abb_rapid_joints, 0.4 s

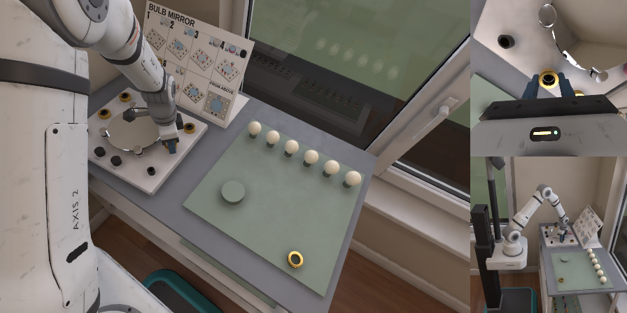R joints -32 41 108 0 30 69, 495 275 56, 1 1 -100, 59 80 1, 39. Torso joints 480. Base. Camera 205 -106 671, 50 26 -82, 56 -82 8
MoveAbsJ [-32.3,40.9,108.3,0.1,30.3,68.6], vmax, fine, tool0;
g_MoveTo 38.7;
Set_torso [480.0];
Set_base [0.0,0.0,0.0];

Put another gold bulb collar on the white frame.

MoveAbsJ [-32.2,42.9,108.1,0.1,28.6,68.6], vmax, fine, tool0;
g_MoveTo 0.9;
